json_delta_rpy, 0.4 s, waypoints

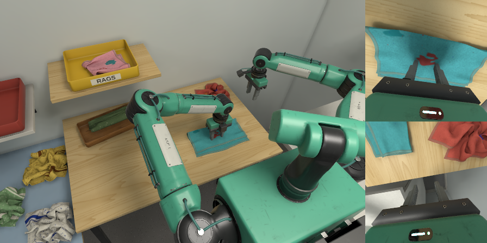R 608 -314 119, 0 0 -100, 100 0 0, 46. L 509 -76 14, 0 1 -100, 1 -100 -1, 43. Base. Camera -93 360 921, 62 -26 -74, -39 -92 1

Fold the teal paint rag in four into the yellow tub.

{"right": {"position": {"x": 0.2, "y": -0.4, "z": -0.3}}, "left": {"position": {"x": -0.5, "y": -1.1, "z": -0.5}, "rotation": {"roll": 0.1, "pitch": -0.1, "yaw": -0.1}}, "base": {"forward": -0.1, "left": -0.2, "turn_left": 0.0}}
